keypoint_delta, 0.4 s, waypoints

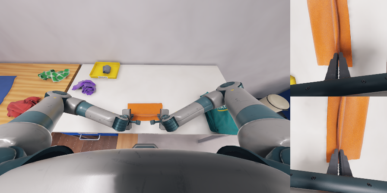R 110 730 285, -8 86 50, 6 -50 87, 4. L -105 730 284, 9 86 50, 4 50 -87, 4. Base. Head 0 57. Camera 1567, 0 84 54, 100 0 0

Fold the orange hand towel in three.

R500504495502496507501500499 L500504496499497506500501498 B500500500 E500500
